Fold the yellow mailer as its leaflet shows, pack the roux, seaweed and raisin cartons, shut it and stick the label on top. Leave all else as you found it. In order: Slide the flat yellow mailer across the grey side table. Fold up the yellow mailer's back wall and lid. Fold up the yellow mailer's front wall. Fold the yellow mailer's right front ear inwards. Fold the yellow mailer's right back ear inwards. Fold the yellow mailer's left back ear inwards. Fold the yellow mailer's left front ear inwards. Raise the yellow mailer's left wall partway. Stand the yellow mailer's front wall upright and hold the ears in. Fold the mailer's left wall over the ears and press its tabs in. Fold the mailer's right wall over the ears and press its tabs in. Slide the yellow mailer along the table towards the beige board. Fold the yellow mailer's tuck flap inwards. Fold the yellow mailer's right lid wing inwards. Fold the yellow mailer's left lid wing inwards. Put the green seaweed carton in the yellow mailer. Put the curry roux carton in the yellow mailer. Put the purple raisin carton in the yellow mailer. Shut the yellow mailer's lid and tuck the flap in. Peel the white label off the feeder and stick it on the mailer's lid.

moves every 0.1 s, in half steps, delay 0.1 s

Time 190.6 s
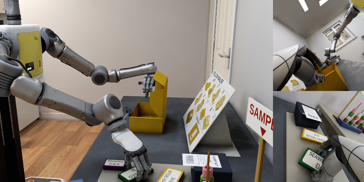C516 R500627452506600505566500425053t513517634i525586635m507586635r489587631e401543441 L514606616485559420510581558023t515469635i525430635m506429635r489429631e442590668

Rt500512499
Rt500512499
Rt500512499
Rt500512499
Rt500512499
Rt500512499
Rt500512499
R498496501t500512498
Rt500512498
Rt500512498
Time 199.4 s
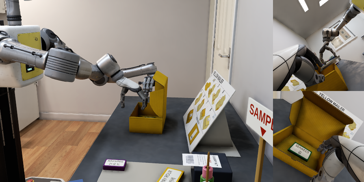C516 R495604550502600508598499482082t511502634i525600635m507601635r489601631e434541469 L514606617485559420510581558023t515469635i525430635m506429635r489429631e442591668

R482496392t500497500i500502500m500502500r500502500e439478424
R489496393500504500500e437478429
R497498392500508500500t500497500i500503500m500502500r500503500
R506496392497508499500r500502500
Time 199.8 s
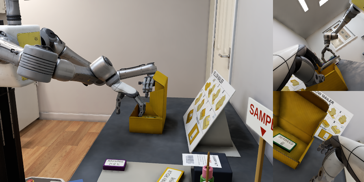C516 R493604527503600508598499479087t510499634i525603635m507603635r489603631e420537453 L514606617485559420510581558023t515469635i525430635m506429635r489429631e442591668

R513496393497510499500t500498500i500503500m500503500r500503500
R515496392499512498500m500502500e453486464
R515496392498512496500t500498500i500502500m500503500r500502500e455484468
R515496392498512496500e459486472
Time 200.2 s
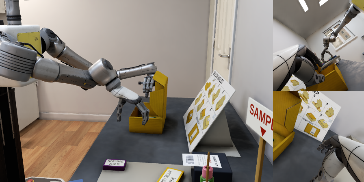C516 R496603503504600506596498471092t510497634i525606635m506605635r488606631e408533444 L514606617485559420510581558023t515469635i525430635m506429635r489429631e442590668

R516496394498512496500t500498500i500502500m500502500r500502500e463490477
R516496394498512496500e467490480
R514496395498512496500t500498500i499502500m500502500r500503500e470488483
R514498395498512496500t500498500e474494486
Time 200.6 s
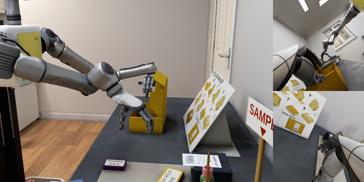C516 R500603480507600505593496463097t509495634i525608635m506607635r488608632e400530439 L514606616485559420510581558023t515469635i525430635m506429635r489429631e442590668

R519498395498510496500t500497500i500502500m500503500r500503500e480498489
R521500396498510496500e489496494
R525502399498508496500t500498500i500502500m500503500r500502500
R533508402499506498500
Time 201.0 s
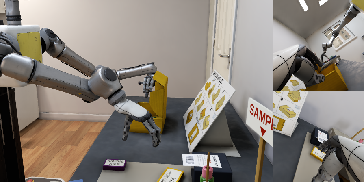C516 R505603457509599504590494457103t509491634i525611635m506611635r488611632e396529437 L514606616485559420510581558023t515469635i525430635m506429635r489429631e442590668

R541516405499504498500t500498500i500502500m500502500r500502500
R547522409
R537518431
R516506468
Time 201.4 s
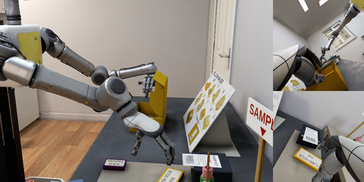C516 R514608437509599505589494456103t509490633i525611635m507612635r488613632e401532440 L514606616485559421510581558023t515469635i525430635m506429635r489429631e442590668

hold
hold
hold
hold
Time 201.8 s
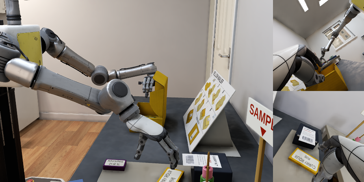C516 R515608437510599504589493455103t509490633i525611635m507612635r488613632e401533440 L514606616485559420510581558023t515469635i525430635m506429635r489429631e442590668

hold
R500500504
hold
R498498505
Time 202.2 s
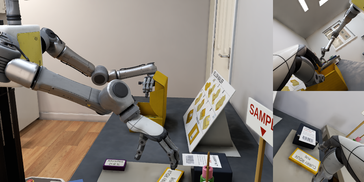C516 R515608437510599504589493455103t509490633i525611635m507612635r488613632e401533440 L514606616485559420510581558023t515469635i525430635m506429635r489429631e442590668

hold
hold
R496524502497500493500
R496550502494500487500
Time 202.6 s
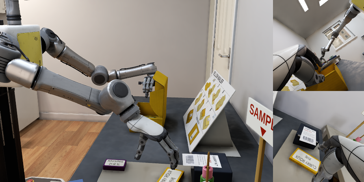C516 R515610437512599503589491455103t509490633i525611635m507612635r488613632e401535440 L514606616485559420510581558023t515469635i525430635m506429635r489429631e442590668

R498558501494500487500
R499554503496500491500e506548508
R502544504
R505534502501500502500
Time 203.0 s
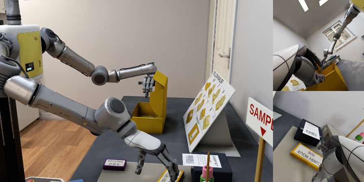C516 R516622437518598500588484456103t509490633i525611635m507612635r488613632e400544441 L514606616485559420510581558023t515469635i525430635m506429635r489429631e442590668

R508524499503500507500
R511516500505500511500
R513510499507500516500
R511506500509500520500
